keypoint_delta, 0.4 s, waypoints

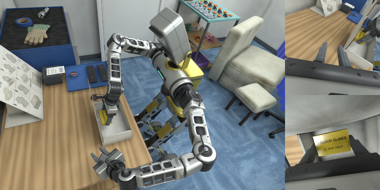R -119 789 553, -24 97 -9, -36 0 93, 84. L -118 724 319, -63 44 64, 70 -3 71, 30. Base. Camera 902, 8 73 68, 99 -10 0

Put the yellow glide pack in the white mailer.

R508501475497499507503500488 L500500500503500503497500497 B500500500
